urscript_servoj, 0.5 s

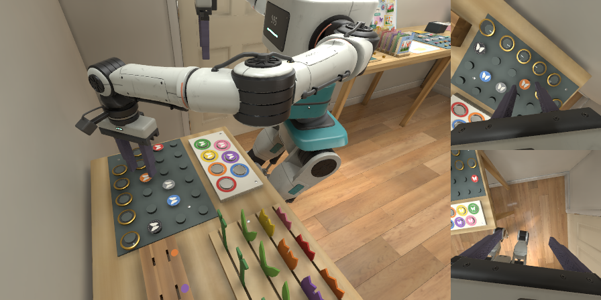R joints 116 40 -88 117 -63 97 -101, 348 -134 1030, 0 0 -100, 0 -100 0, 128. L joints 92 40 -99 76 -86 83 -82, 554 266 846, -1 0 -100, 89 -46 -1, 50. Torso joints 308. Base. Camera 398 703 1285, -12 -74 -67, -99 14 2
servoj([2.0275, 0.6905, -1.5384, 2.0420, -1.1081, 1.6908, -1.7555]) # right
rq_move(0) # right
servoj([1.6119, 0.6916, -1.7279, 1.3199, -1.5040, 1.4572, -1.4288]) # left
rq_move(156) # left
set_torso([0.308])
set_base([0.000, 0.000, 0.0000])

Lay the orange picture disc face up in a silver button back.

servoj([2.0270, 0.6905, -1.5383, 2.0411, -1.1077, 1.6910, -1.7560]) # right
servoj([1.6006, 0.6924, -1.7317, 1.3234, -1.5160, 1.4398, -1.4335]) # left
